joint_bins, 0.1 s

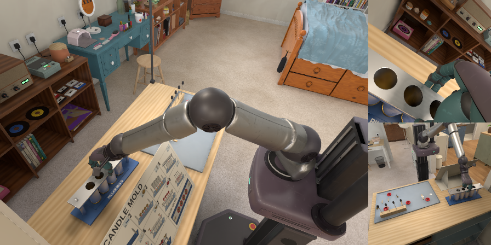R joints -31 62 -21 76 0 11 32, 696 176 129, 0 -1 -100, 100 -9 0, 50, tips 15 13 124, 23 78 125, 7 79 125, -11 43 55, -22 42 51. Torso joints 859. Base. Camera 279 539 891, 20 -69 -70, -93 -35 8

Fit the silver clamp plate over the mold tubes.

128 128 128 128 128 128 128 94 126 116 131 129 134 130 128 134 130 128 128 128 128 128 128 128 128 128 128
